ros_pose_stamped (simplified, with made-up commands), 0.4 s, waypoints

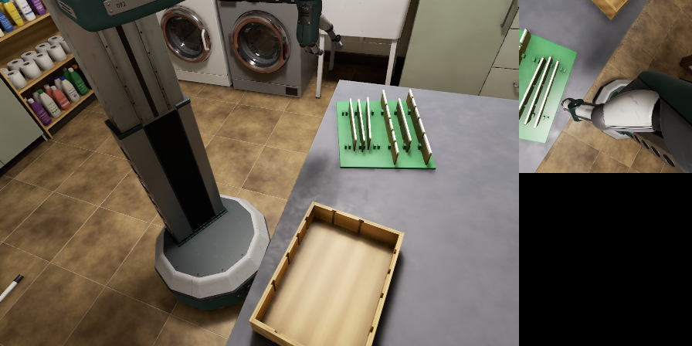R 339 352 273, -19 57 -80, 26 -75 -60, 0, tips 66 39 115, 21 55 125, 5 40 64. Base. Camera 864 -242 671, -57 38 -73, 65 75 -11
pose: {position: {x: 0.3394, y: 0.3518, z: 0.2726}, orientation: {x: -0.935, y: -0.156, z: 0.051, w: 0.314}}
gripper: {position: 0.0000}
thumb: {thumb_x: 0.0660, thumb_y: 0.0388, thumb_z: 0.1147}
index: {index_x: 0.0206, index_y: 0.0548, index_z: 0.1254}
middle: {middle_x: 0.0053, middle_y: 0.0402, middle_z: 0.0638}
base: {forward: 0.0000, left: 0.0000, turn_left: 0.000}

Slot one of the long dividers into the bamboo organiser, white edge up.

pose: {position: {x: 0.3401, y: 0.3521, z: 0.1804}, orientation: {x: -0.935, y: -0.158, z: 0.052, w: 0.314}}
thumb: {thumb_x: 0.0652, thumb_y: 0.0388, thumb_z: 0.1143}
index: {index_x: 0.0206, index_y: 0.0546, index_z: 0.1253}
middle: {middle_x: 0.0054, middle_y: 0.0402, middle_z: 0.0637}
